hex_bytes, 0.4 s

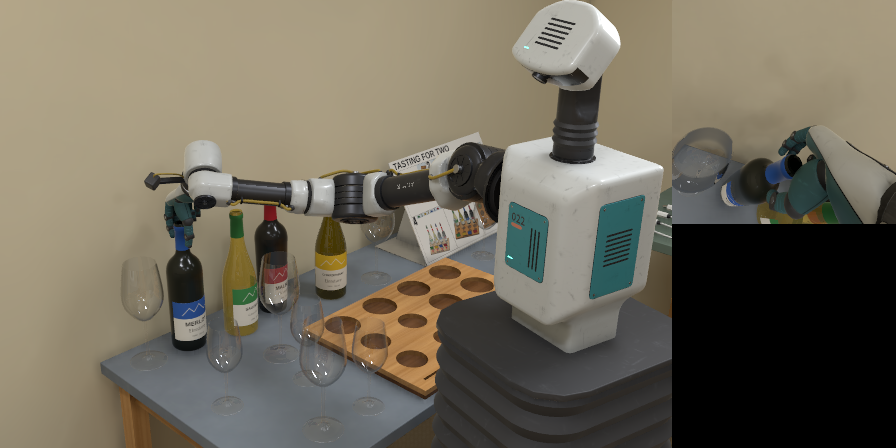R -330 720 1632, 0 100 0, -54 0 84, 50, tips 15 14 124, 24 79 125, 6 79 125, -10 40 66, -22 39 60. Base. Camera 989, 0 39 92, 100 0 0

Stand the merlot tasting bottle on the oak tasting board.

800800800800800800CD781890480D7F175D8007DD7547E4800800800800800800800800800
